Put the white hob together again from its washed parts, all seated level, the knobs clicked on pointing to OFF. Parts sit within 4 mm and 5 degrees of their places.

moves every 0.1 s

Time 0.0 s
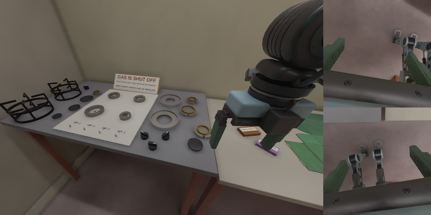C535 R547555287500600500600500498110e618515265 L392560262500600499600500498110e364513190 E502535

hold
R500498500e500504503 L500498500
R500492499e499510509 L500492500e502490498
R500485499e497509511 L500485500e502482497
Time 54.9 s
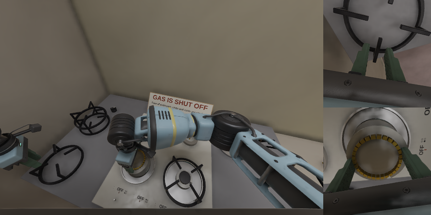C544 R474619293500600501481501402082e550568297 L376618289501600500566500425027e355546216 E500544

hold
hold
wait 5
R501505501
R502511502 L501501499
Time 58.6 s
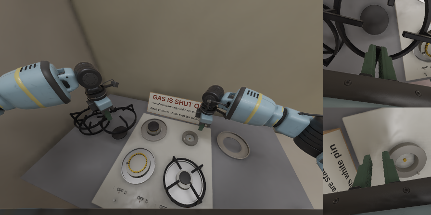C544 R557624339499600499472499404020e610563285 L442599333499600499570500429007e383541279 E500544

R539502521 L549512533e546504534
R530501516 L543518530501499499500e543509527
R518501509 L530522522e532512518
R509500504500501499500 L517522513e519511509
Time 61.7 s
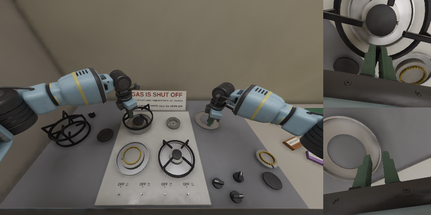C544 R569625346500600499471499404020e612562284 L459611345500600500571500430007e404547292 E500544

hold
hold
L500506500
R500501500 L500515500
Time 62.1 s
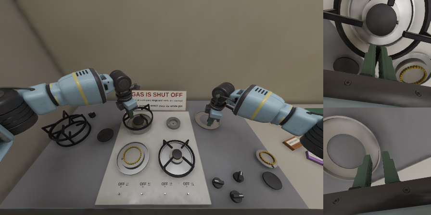C544 R569625346500600499471500404020e612562284 L459612346500600500571500430007e404548293 E500544

R500509498 L500523500
R501519497 L501524500501500500500
R501525498 L500520500
R501525499 L500513500
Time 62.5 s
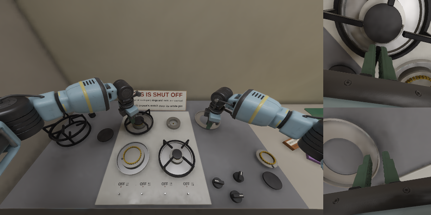C544 R569632345500600499471499404020e612565283 L459623345499600500571501430007e405553293 E500544

R500517499 L500506500
R500508499501500500480 L501504500500500500516
R500502500
hold
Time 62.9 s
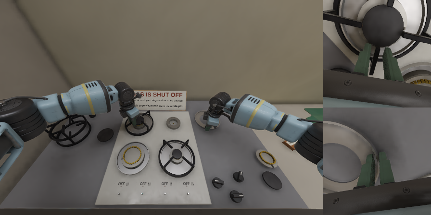C544 R569637345500600500471500404005e611567283 L460625346499600500571501430023e406555293 E500544

hold
R500499500 L499499500
R499491500500499501500 L499492500
R495482499500498501500 L497483499500500500540
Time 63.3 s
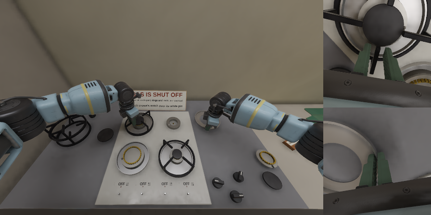C544 R569635344500600500471500404005e612567283 L459624346499600500571501430023e405554293 E500544

R480475497501493500500 L485478495500501500540e484485494
R462473493502487500500 L469480489500502500540
R447476490502483500500 L454492485500502500540
R441481488502482499500 L446505483499501500540
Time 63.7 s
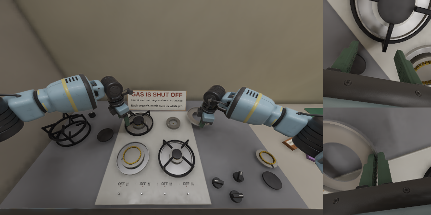C544 R554625342499600502488502401005e608563287 L447617342499600501570501428072e393549287 E500544

R439485488502482499500 L444514483499501499535
R441488488502483500500 L448516484500502499500e465502470
R449495490502485500500 L459518486
R461500492502488500500 L472517491
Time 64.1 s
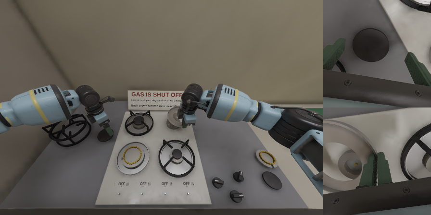C544 R529620337499600505514505401005e594562294 L425623335500600500568500427107e379551275 E500544

R478505496502493500500 L485514495
R492506499 L495508498
R498504500 L500503500
R500501500500500501500 L500501500
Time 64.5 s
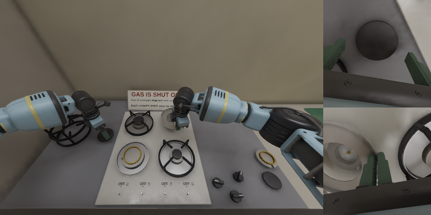C544 R523622335499600506520506402005e590564295 L421628333500600500568500427107e377553273 E500544

R500499500
hold
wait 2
L501500501
R500500501
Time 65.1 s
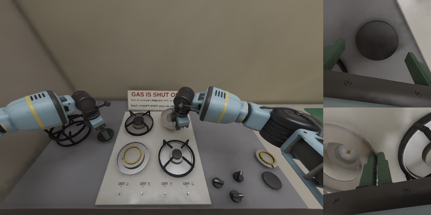C544 R523622335498600506520506402005e590564295 L421628333500600500568500427107e377553273 E500544

hold
hold
hold
R500508499500500499500
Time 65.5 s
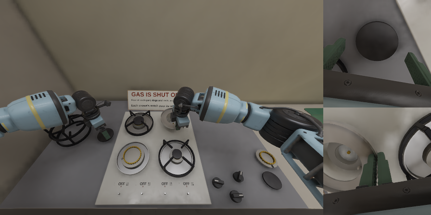C544 R523623336499600506520506402005e590564295 L421628333500600500568500427107e377553273 E500544

R501517499 L500502500
R501521499500500499500 L500509500500501500500
R500520500 L500515500
R500517500 L499520499
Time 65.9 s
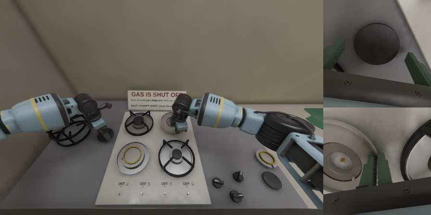C544 R523632335500600505520505402005e589568294 L421632333500600500568500426107e378555273 E500544

R500513500 L499520500
R500508500 L500515500
R500504500500500500510 L500507500500500500465
R500502500500500500509
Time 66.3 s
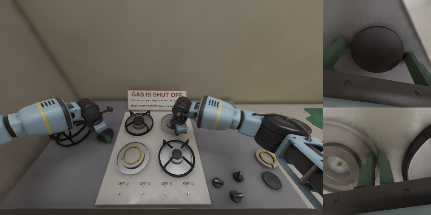C544 R523635335500600505520505402014e588570294 L421638333500600500568500427100e379558274 E500544

L500501500
hold
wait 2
R500499500 L500500500
R500491500 L500495500
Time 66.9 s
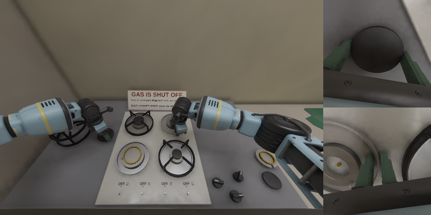C544 R523635335500600505520505402014e588570294 L421638333500600500568500426086e379558274 E500544

R501480500500499500540 L501489499
R506464499500494500540 L507481496e498489500
R514455495499490499540 L515478490
R531459490499487499540 L524478483
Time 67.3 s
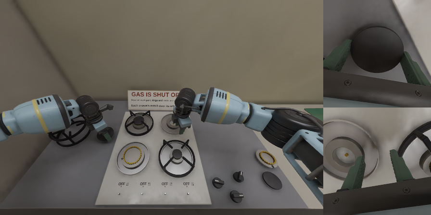C544 R525623335500600505526505404045e593562294 L423633332500600500568500426086e378554273 E500544

R547471485499486499500 L531481478
R556487482499486500500 L536485475
R560500480499486500500 L538488474
R561507480498485499500 L537490474e509497510
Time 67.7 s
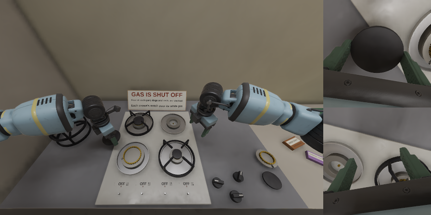C544 R549614327500600505548504412078e614558284 L439625321500600500568500427086e379553275 E500544

R561508480499485499500e545493461 L537490474e512496512
R561509480499486500500 L537491474e514498513
R561508480499486500500 L537491474e517499514
R561509480498486499500 L534492476e517500514
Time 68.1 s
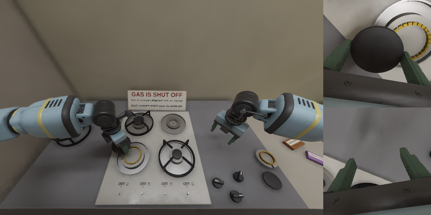C544 R572617319499600503564503423078e632555266 L453622311500600500568500427086e385552281 E500544

R561508480499486499500 L529492480e517500513
R561509480499486499500 L522494485e514500511
R561508480499486499500 L515495489e510500507
R560509480499485500500 L509497493e506500504
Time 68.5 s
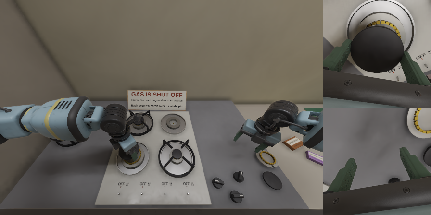C544 R603621309500600502581501441078e643552246 L465619302500600500568500427086e391552285 E500544

R558508481499486500500 L505497497e504499502
R550507483499488499500 Le502500501
R539505487499491499500
R524504492499495500500
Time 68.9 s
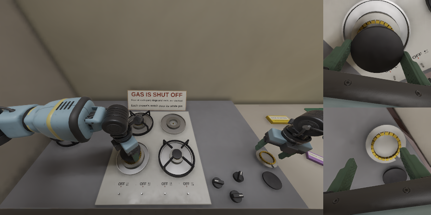C544 R624624302500600500590500457078e647549232 L467619301500600500568500427086e392552286 E500544

R512501497500498500500
R505500499
L500499500
hold
hold
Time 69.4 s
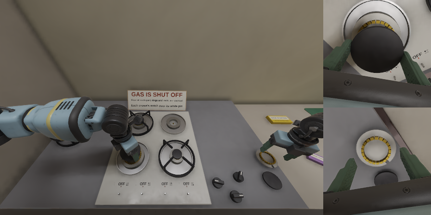C544 R628624301500600500591500458078e647548230 L467619301500600500568500427086e392552286 E500544

L500504501
R499501500 L500509501
R498508499 L500515500
R498516499499499500500 L499518501
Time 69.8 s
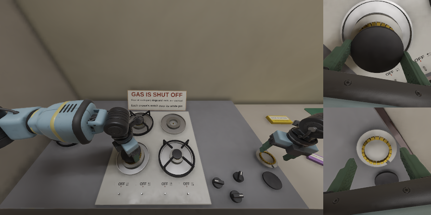C544 R627625301500600500591500458078e647549231 L467623302500600500568500427086e392555286 E500544

R498521499 L499515501
R499521499 L500509500
R500514499 L501505500
R500507500500500500469 L501504499500500500516
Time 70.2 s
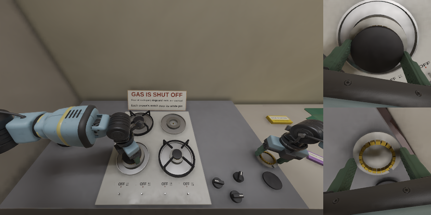C544 R627633301500600499591500459078e646551233 L467629302500600500568500427086e393558285 E500544

hold
hold
hold
R500500500 L500499500
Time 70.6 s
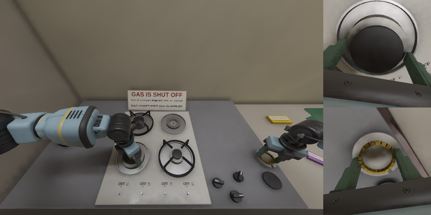C544 R627634301500600499591500459061e646551234 L467629302500600500568500426102e393558285 E500544

R499492500500501500500 L500492500
R494484503500503500500 L497484501500499500460
R478479511500507500500 L484479505500492500460e487485493
R461479519500510500500 L469477510500483500460e476483485
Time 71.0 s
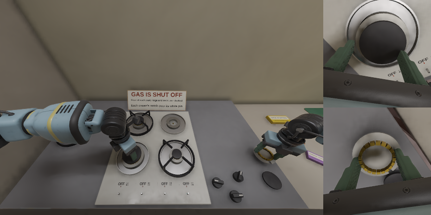C544 R620627304500600499588500452061e646550235 L462622304500600500574500433071e390554284 E500544

R450485524500512500500 L456480514499478500460e468486476
R444491527500514500500 L448485516499476500464e466490470
R442495528500514500500 L445487517500476500500e468491468
R442496528500514500500 L445489517500476500500e472493469
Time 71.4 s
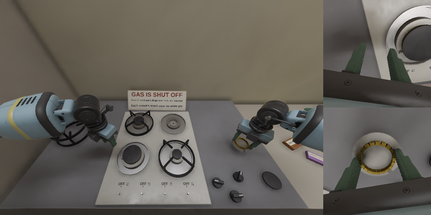C544 R599624314500600499578499437061e640555252 L443616310500600500591500459039e376549272 E500544

R442496528501514500500 L445489517500476500500e476493471
R442496528501514500500e469506547 L445489518500475500500
R442497527500514500500 L445489517500475500500
R443496528500514500500 L445489517500476501500
